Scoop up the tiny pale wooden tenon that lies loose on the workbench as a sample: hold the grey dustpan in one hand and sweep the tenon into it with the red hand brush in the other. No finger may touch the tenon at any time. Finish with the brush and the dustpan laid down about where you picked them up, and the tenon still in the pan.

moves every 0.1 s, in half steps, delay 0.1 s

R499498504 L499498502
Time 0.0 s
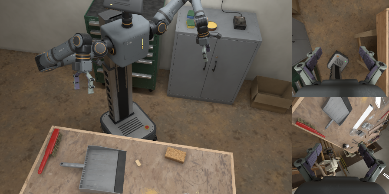C550 R435717439498580441570458441106e377722493 L603752545532592479469489406106e574694638

R499496502e500496500 L499496502
R499488502e501490498 L499488504e500488500
R499474502e501480496 L499474504e502480501
R499460504e501464498 L499460502e502464501
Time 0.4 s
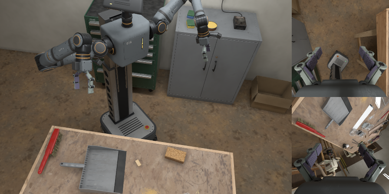C550 R435716439498580441570459441106e377721493 L603751545532592479469489406106e574693638

R499448504e492434516 L499448502e498448499
R499436504e484394547 L499438504e491434497
R499432502e483384556 L499434504e489428496
R499432504e491400539 L499434504e491432497
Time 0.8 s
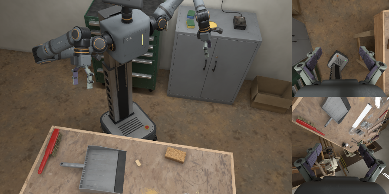C550 R435707439498581441570459441106e376711496 L603742545532592479469489406106e574685638

R499438504e498432512 L499440504e496440499
R499444502e500446500 L500446500e499444497
R500446500e499446502 L500446500e499446497
R500448500e501454496 L500450500e503450499
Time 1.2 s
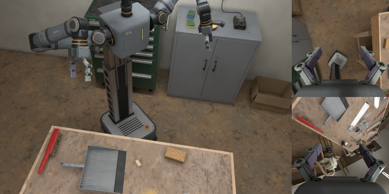C550 R435696439498581441570459441106e375696501 L603731545532592479469489406106e572674638

R499448504e501454496 L499446504e502452501
R501446504e500450500 L499448504e500450500
R499446504e499446502 L499446504e500446500
R499446504e501448498 L499448504e501448498
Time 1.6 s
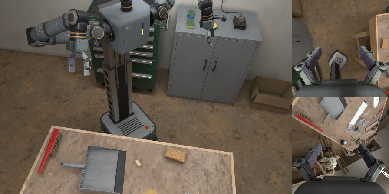C550 R435687439498580441570458441106e375687501 L603722545532592479468489406106e573665638

R499446502e501450498 L499446502e500448500
R499446502e502452494 L499446502e503448499
R499444502e500446500 L499444502e500444500
R499444504e500446500 L499444504e500444500
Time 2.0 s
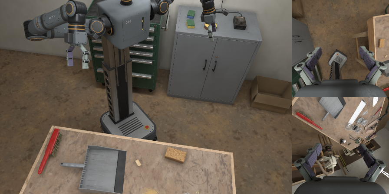C550 R435678439498581441570459441106e375678501 L603713545532592479468489406106e573656638

R499448504e502460488 L499448504e503450499
R499458504e517508444 L499458504e512464502
R499472502e517522442 L499472502e513476500
R500486500
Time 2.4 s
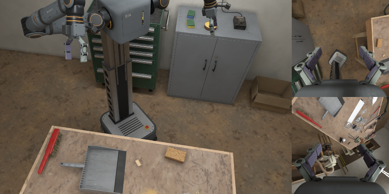C550 R435670439498580441570458442106e375672498 L603705546532592479468489406106e573647638

hold
L499496504
hold
hold
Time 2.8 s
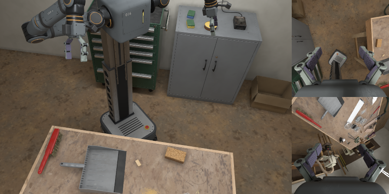C550 R436669438498581441570459441106e377674493 L603704545532593479469489406106e574646638

hold
hold
L502502501497498501500
L507508498495492503500
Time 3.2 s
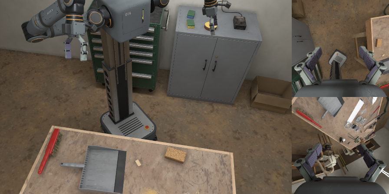C550 R435669439498580441570458441106e377674493 L603704545532592479469489406106e574646638

L514516496492482506500
L525528496488470511500
L532540492482460515500
L539556490479448518500
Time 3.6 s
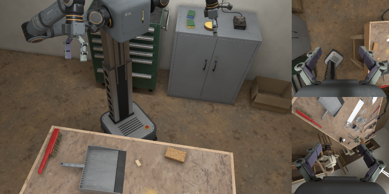C550 R435669439498581441570459441106e377674493 L606707544530593477481483403106e578650638

L544572489476438521500
L547588492477428526500
L544604494475418530500e541632491
L540618501477410532500e527636490
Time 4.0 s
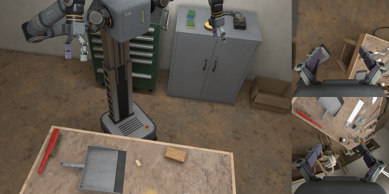C550 R436669439498581441570459441106e377674493 L614720542526593475520469407106e587668637

Re500500500 L532632506478404533500e514652490
L521642513482400534500e499654489
L510650520487398534500
L497652527491400533500
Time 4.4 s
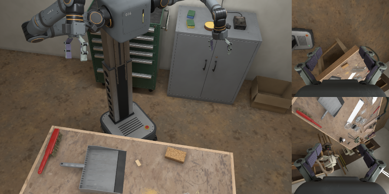C550 R436669439498581441570459441106e377674493 L620743542520595476573469439106e590693635

L485648531496404530500
L474638533499412527500
L466624533501422523500
L465604530504434520500
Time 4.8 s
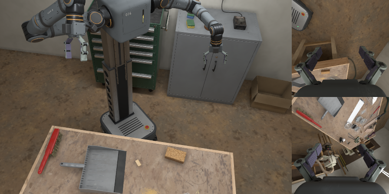C550 R436669439498581441570459441106e377674493 L618769546514597483598484490106e584717633

L466582525503446516500
L475558519504462512500
L483534513502478507500
L491514508501490503500
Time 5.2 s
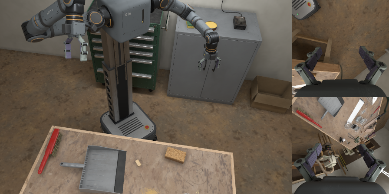C550 R435669439498581441570459441106e377674493 L612784550509599488598493520106e576729633

hold
hold
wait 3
L499496502
L499496504
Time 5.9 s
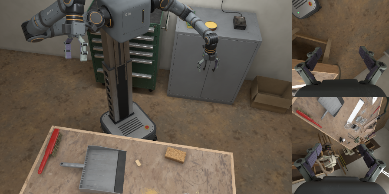C550 R435669439498580441570459441106e377674493 L612785551509599489597494523106e575730632

hold
hold
hold
hold
R500500500
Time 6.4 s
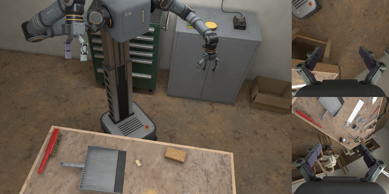C550 R435669439498580441570459441106e377674493 L612784551509599489597494523106e576730633

R503504491e506512489
R509510480499498497500e513524475
R515516469499496496500e522540461
R521524456498496493500e524544460
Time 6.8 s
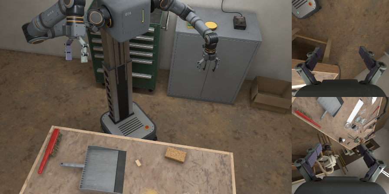C550 R436670436499580440570458442106e378675492 L612784551509599489597494523106e576730633

R527532446498496493500e532552454
R533544439499498491500e541564448
R537556432501498492500e550574445
R545570429503500491500
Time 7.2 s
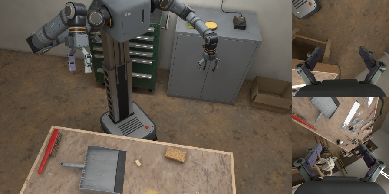C550 R441676426504580440569455443106e383684484 L612784551509599489597494523106e576730633

R551584429505500491500
R559600431507502492500 L499498502
R563616437509502492500
R569630445511504493500
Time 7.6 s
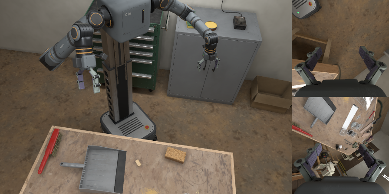C550 R451692413508582444566453441106e395700475 L612784551509599489597494523106e576730633

R573644459514504496500
R578656475515506499500
R581666491519506500500
R580674508522508503500
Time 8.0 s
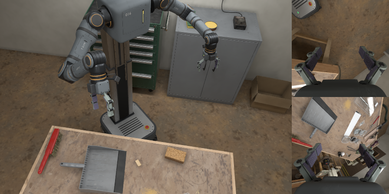C550 R463717406509587451564457436106e411720473 L612784551509599489597494523106e576730633

R571686520527516509500
R542708525531536515500
R497718522533558522500
R451710520530572529500
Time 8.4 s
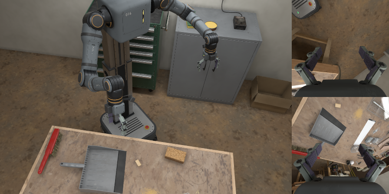C550 R474750408498594466556473422106e431738481 L612784551509599489597494523106e576729633

R425686523524574535500
R415660533516566539500
R419636540512556540500
R428612545509546537500
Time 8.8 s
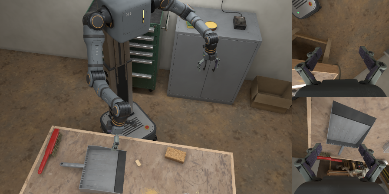C550 R463783412469594487521494403106e439745488 L612784551509599489597494523106e576729633

R439590545506538534500
R449570540503528528500
R462552532501520522500
R473532523501512515500
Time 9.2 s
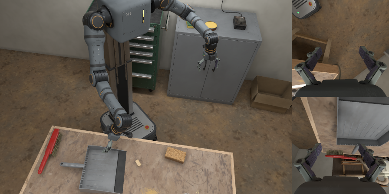C550 R453798419450586500500500400106e443747491 L612784551509599489597494523106e576729633

R485516514
hold
hold
hold
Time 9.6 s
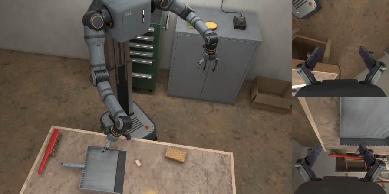C550 R450802421445584502496500400106e443748492 L612784551509599489597494523106e576729633

hold
hold
R497496501
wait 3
R484518505500500500460
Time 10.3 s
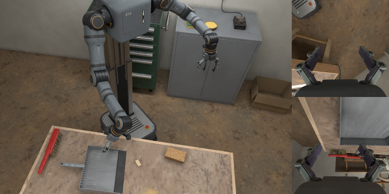C550 R450801421445584502497500400106e443748492 L612784551509599489597494523106e576729633

R473538506500500500460
R460558508500500500460
R456564504500500500460
R458558505500500500460
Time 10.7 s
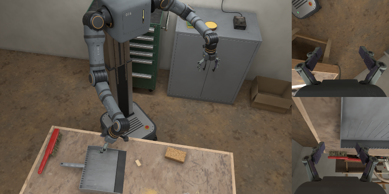C550 R446808422445584502496500400085e441748493 L612784551509599489597494523106e576729633

R467546504500500500462
R480526504
hold
hold
